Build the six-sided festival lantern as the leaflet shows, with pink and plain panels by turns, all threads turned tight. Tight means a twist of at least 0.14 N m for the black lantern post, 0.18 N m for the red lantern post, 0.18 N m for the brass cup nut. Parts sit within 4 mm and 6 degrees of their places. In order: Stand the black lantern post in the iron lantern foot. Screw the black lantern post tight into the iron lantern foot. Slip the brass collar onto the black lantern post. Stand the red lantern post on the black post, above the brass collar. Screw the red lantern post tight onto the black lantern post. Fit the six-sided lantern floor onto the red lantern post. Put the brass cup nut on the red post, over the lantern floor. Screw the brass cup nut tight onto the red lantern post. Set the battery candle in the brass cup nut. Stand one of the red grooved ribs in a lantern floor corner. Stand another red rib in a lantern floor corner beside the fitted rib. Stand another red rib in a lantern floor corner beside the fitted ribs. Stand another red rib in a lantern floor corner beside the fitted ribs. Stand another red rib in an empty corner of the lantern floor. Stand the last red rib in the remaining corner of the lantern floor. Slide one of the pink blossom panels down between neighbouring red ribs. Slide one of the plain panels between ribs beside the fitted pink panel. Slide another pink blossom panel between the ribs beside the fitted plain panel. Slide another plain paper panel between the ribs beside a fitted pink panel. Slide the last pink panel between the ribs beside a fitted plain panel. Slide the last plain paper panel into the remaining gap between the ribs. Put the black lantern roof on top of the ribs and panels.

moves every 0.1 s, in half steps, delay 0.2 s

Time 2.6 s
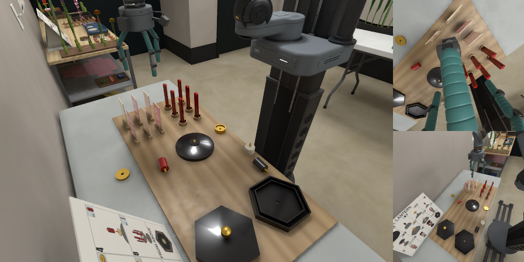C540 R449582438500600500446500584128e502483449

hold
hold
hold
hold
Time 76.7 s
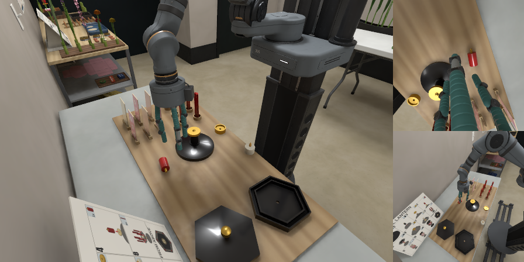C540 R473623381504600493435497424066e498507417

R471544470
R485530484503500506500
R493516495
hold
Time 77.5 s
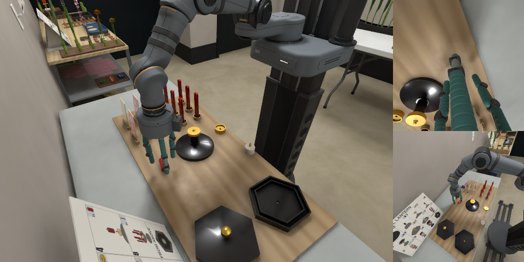C540 R466633374499600500436500423066e496521407

R502522500
R502538500500498500500
R500548500
R500542502
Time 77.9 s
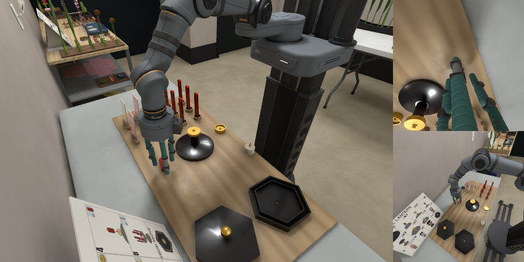C540 R466637374500600500436500423048e496523406

R500528502
R500514500
hold
R500500500
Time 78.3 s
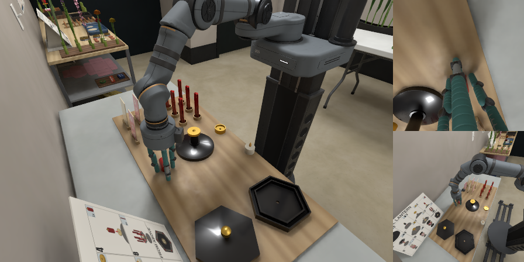C540 R466644374500600500436500423048e495529405

hold
R500500502500500498488
hold
hold
hold
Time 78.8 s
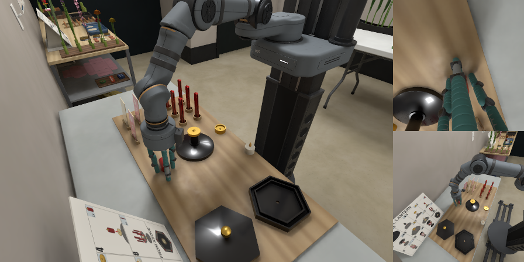C540 R466645374500600500436500423043e495530405

hold
hold
R500488498
R502474498496500499500
R511460494483500494500
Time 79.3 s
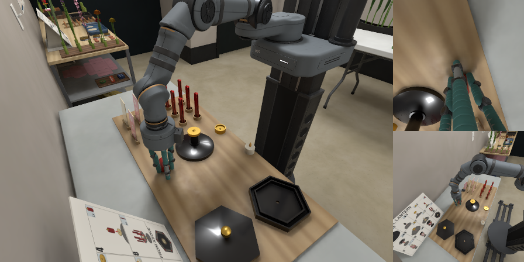C540 R466645374500600500436500423036e495529405

R521452491468500489497
R527456488455500482508e476462582
R532464485448500477500e472490599
R532472485446500478490
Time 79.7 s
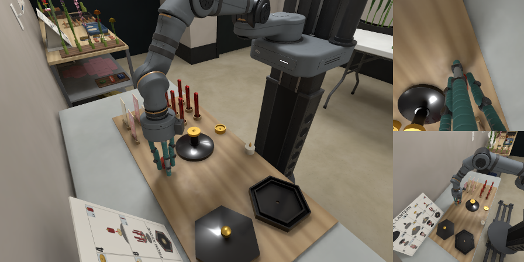C540 R469636372505599484436491424036e493520416

R530482485448500479500
R528492484453500481500
R526494484455500482510e495564574
R526498484455500484500
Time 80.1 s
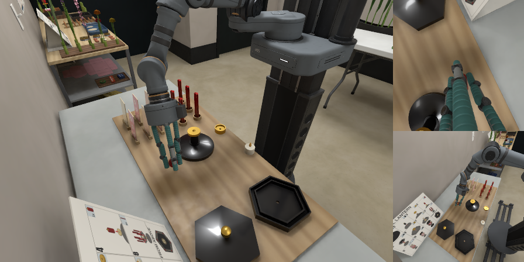C540 R476631369518585451433474430035e489525434

R530504485455500482490
R532508487457500482494
R527508492466500487500
R519506495477500493500
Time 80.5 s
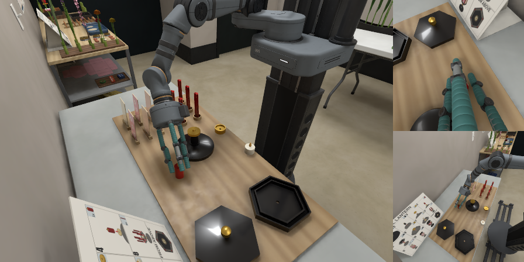C540 R482632366527564428429462440042e494548450

R510502497487500496500e520552523
Re508524511
hold
R500500500
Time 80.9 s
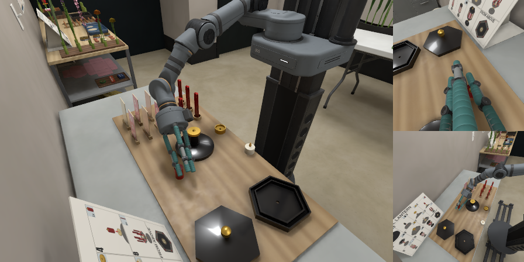C540 R485633365530552420428457446035e498560456

hold
hold
R500490500500498500515
R500480500505498503500e505488503
R496478503520494511500
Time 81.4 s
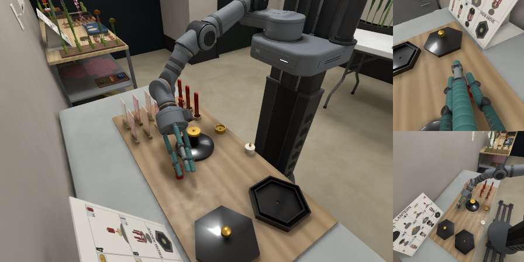C540 R485633365530551419428457446035e498560456

R493482507535488521500e508440473
R489490510553482531500
R484496513566480537500
R480494513571478540500
